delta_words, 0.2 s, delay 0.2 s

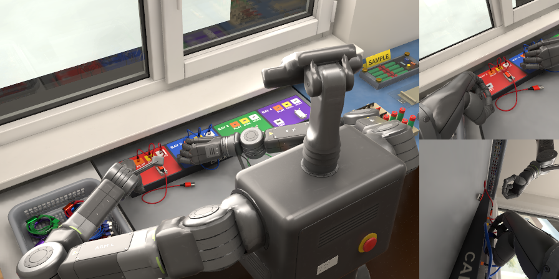R -73 1119 1194, -66 45 61, -73 -20 -65, 0, tips 14 38 103, 19 60 109, 7 45 63, -10 43 56, -22 42 51. L -185 1093 1034, 27 94 23, 41 11 -91, 0, tips 17 -40 106, 19 -52 108, 6 -44 68, -10 -42 61, -22 -41 55. Base. Camera 1160, 0 67 75, 100 0 0

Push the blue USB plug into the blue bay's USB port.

R right 2 down 7 tipaway 0t506518490i504476482m500500500r500499501l501500500 L right 0 tipaway 0t500498500i500503499m500500500r500500500l501500499 B500500500
